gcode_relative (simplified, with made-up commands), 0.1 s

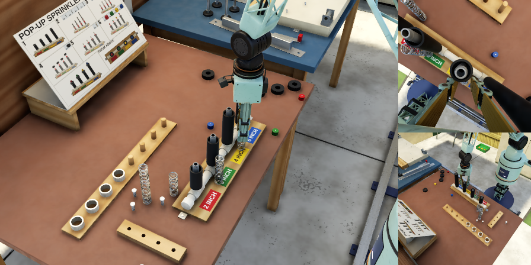R 629 -180 94, 0 0 -100, 43 -90 0, 39. Camera 252 834 1109, 34 -64 -69, -88 -47 0

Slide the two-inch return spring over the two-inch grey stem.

G91 G1 X0.3 Y0.0 Z-0.6
